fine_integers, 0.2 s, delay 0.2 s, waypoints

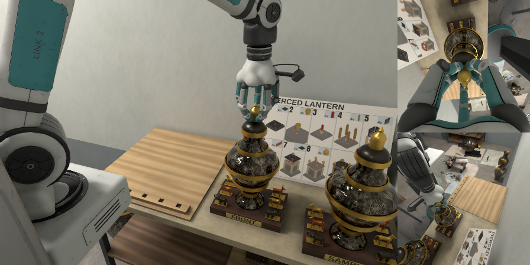R 469 -315 333, 0 -1 -100, -42 91 0, 22, tips 0 -16 147, 18 -5 147, 12 17 146, -12 17 147, -17 -5 147. Base. Camera -187 -435 641, 80 36 -48, 38 -92 -5
46859,-31453,33289,6673,-30654,68,2231,0,-1608,14664,1769,-482,14672,1174,1710,14647,-1175,1696,14684,-1748,-481,14687,0,0,0

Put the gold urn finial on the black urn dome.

46777,-31390,33159,-6677,-30606,133,779,0,-267,13969,468,-177,14036,245,253,13778,-121,337,13780,-527,41,14036,-48,44,1
